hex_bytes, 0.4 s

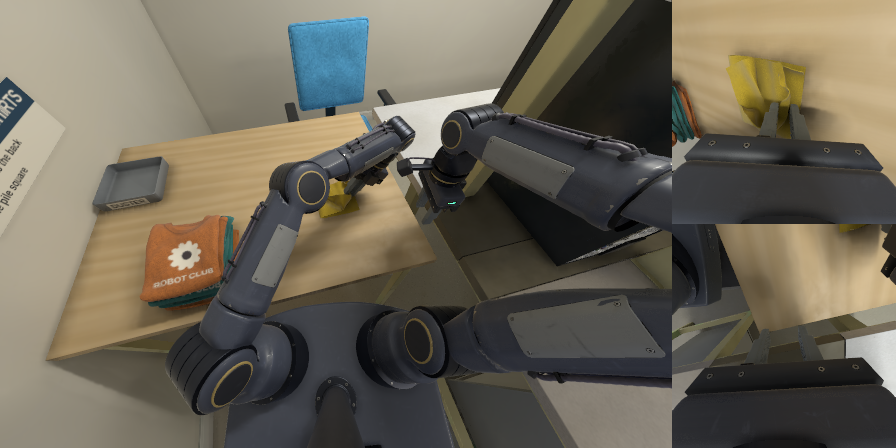R 214 448 314, 0 100 0, -9 0 100, 40. L 46 559 472, -49 86 -11, 84 51 18, 16. Base. Head -5 58. Camera 585, 0 85 53, 100 0 0

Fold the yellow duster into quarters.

800800800800800800A2880280163C60C80D7F8CC6800800800800800
